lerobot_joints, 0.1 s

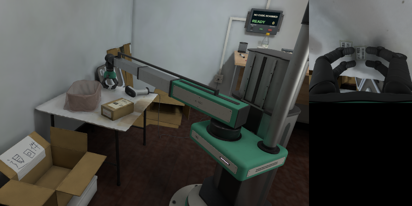R joints 77 281 281 0 -90 -48, 284 -1015 481, 0 0 -100, 87 -49 0, 23, tips 18 -20 131, 18 19 131, -18 19 131, -18 -19 131. Torso joints 397. Camera 794 636 1143, -45 -80 -41, -89 46 8
{"j1.pos": 76.9, "j2.pos": 280.7, "j3.pos": 280.7, "j4.pos": -0.2, "j5.pos": -89.9, "j6.pos": -47.9, "grip.pos": 18, "thumb_x.pos": 18.4, "thumb_y.pos": -19.6, "thumb_z.pos": 131.1, "index_x.pos": 18.4, "index_y.pos": 19.1, "index_z.pos": 130.6, "middle_x.pos": -18.4, "middle_y.pos": 19.1, "middle_z.pos": 130.6, "ring_x.pos": -18.4, "ring_y.pos": -19.1, "ring_z.pos": 130.6, "t1.pos": 397.5}

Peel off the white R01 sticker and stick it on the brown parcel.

{"j1.pos": 76.9, "j2.pos": 280.7, "j3.pos": 280.7, "j4.pos": -0.2, "j5.pos": -89.9, "j6.pos": -47.9, "grip.pos": 18, "thumb_x.pos": 18.4, "thumb_y.pos": -19.5, "thumb_z.pos": 131.1, "index_x.pos": 18.4, "index_y.pos": 19.5, "index_z.pos": 130.6, "middle_x.pos": -18.4, "middle_y.pos": 19.5, "middle_z.pos": 130.6, "ring_x.pos": -18.4, "ring_y.pos": -19.5, "ring_z.pos": 130.6, "t1.pos": 392.4}
